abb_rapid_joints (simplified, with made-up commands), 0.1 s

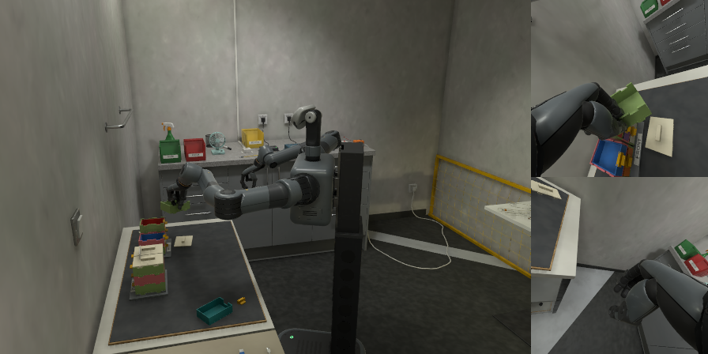R joints 105 134 -125 143 56 -49 52, 427 -411 965, -3 1 -100, 98 -19 -3, 26, tips 17 26 123, 25 68 125, 6 68 124, -13 40 66. L joints 73 64 -65 112 65 -54 39, 631 79 1031, 9 -5 -99, -85 52 -11, 0, tips 16 -39 124, 24 -53 125, 6 -54 124, -13 -42 57. Torso joints 622. Base. Camera -81 1671 1681, 19 -94 -29, -98 -19 -1
T_ROB_R: MoveAbsJ [105.0,134.0,-124.9,143.2,56.1,-48.9,51.6], v10, fine, tool0;
T_ROB_R: g_MoveTo 25.9;
T_ROB_R: Set_thumb [16.5,25.8,123.5];
T_ROB_R: Set_index [25.5,68.5,124.8];
T_ROB_R: Set_middle [5.6,68.1,124.5];
T_ROB_R: Set_ring [-13.1,40.2,66.2];
T_ROB_L: MoveAbsJ [72.5,64.4,-65.3,112.0,65.4,-54.2,39.5], v10, fine, tool0;
T_ROB_L: g_MoveTo 0.0;
T_ROB_L: Set_thumb [15.9,-39.4,123.8];
T_ROB_L: Set_index [24.0,-52.9,125.5];
T_ROB_L: Set_middle [5.6,-54.3,124.2];
T_ROB_L: Set_ring [-13.5,-42.0,56.7];
Set_torso [621.9];
Set_base [0.0,0.0,0.0];

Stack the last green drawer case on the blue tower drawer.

T_ROB_R: g_MoveTo 25.8;
T_ROB_R: Set_thumb [16.6,25.8,123.4];
T_ROB_R: Set_index [25.3,68.2,124.1];
T_ROB_R: Set_middle [5.6,68.2,124.4];
T_ROB_R: Set_ring [-13.4,40.9,65.6];
T_ROB_L: MoveAbsJ [71.2,66.9,-62.9,105.6,80.0,-49.1,17.2], v300, fine, tool0;
T_ROB_L: Set_thumb [22.7,-73.5,106.7];
T_ROB_L: Set_index [22.0,-32.1,115.5];
T_ROB_L: Set_middle [5.6,-40.3,115.9];
T_ROB_L: Set_ring [-13.4,-42.1,56.7];
